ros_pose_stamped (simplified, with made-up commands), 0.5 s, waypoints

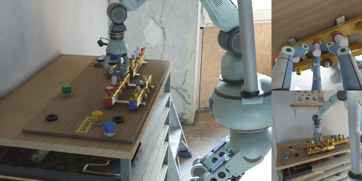R 436 199 109, 1 0 -100, -80 -60 -1, 21, tips 0 -19 146, 16 8 146, -16 9 146. Base. Camera 3 1830 700, 20 -91 -37, -98 -21 0
pose: {position: {x: 0.4358, y: 0.1987, z: 0.1090}, orientation: {x: -0.894, y: 0.448, z: -0.002, w: 0.004}}
gripper: {position: 0.0210}
thumb: {thumb_x: 0.0000, thumb_y: -0.0188, thumb_z: 0.1458}
index: {index_x: 0.0160, index_y: 0.0084, index_z: 0.1458}
middle: {middle_x: -0.0162, middle_y: 0.0093, middle_z: 0.1456}
base: {forward: 0.0000, left: 0.0000, turn_left: 0.000}

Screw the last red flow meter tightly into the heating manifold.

pose: {position: {x: 0.4348, y: 0.1990, z: 0.1090}, orientation: {x: -0.994, y: 0.105, z: 0.000, w: 0.004}}
gripper: {position: 0.0259}
thumb: {thumb_x: 0.0000, thumb_y: -0.0208, thumb_z: 0.1463}
index: {index_x: 0.0182, index_y: 0.0105, index_z: 0.1468}
middle: {middle_x: -0.0177, middle_y: 0.0103, middle_z: 0.1461}
base: {forward: -0.0001, left: 0.0000, turn_left: 0.000}
